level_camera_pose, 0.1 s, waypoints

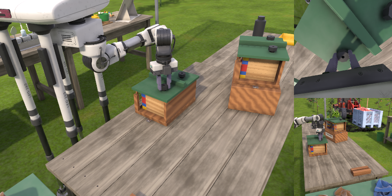R 52 503 895, 0 100 0, 95 0 31, 33. Base. Camera 672, -3 53 85, 100 5 0
R513626474500600500595500531033 B500500500

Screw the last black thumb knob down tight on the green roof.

R513625474500600500595500531043 B500499500
